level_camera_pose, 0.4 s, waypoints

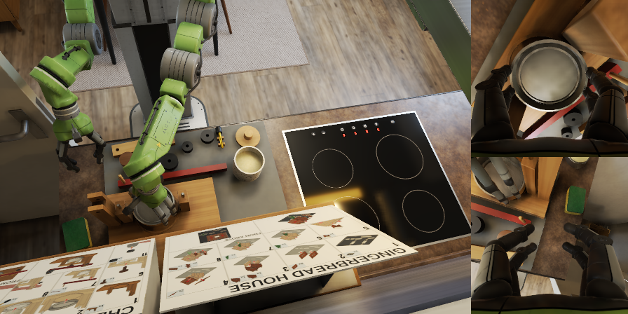R -346 880 353, 10 87 -49, -86 -17 -49, 45, tips 18 -31 147, 18 30 147, -18 30 147, -18 -31 147. L -165 979 259, -5 100 -7, -79 0 62, 116, tips 19 65 148, 18 -67 148, -18 -67 147, -18 66 147. Base. Camera 1057, 8 91 40, 100 -9 0
R413720338510587451414483451045t500500500i500500500m500500500r500500500 L459745315495600493421500562116t500500500i500500500m500500500r500500500 B500500500

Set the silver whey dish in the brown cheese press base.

R413720338510587451414483451046 L460745312494600492421500562101t499486502i501520503m501526503r500474503
